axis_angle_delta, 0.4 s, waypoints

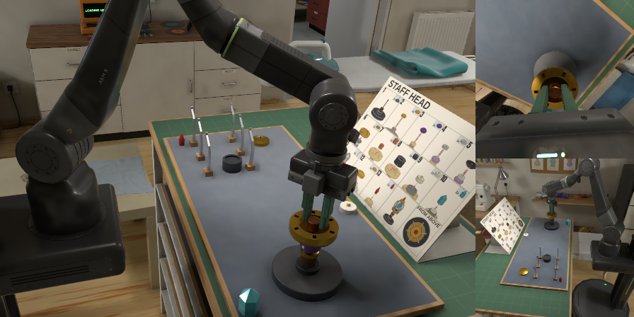R 516 -297 1018, 0 0 -100, 60 -80 0, 25. Base. Camera 146 -908 1539, 28 82 -50, 95 -30 4

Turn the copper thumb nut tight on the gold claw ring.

position: -0.3 0.1 0.0; rotation: 0.00 0.01 -1.00 55.8; gripper: 1.5
base: 0.0 0.0 0.0
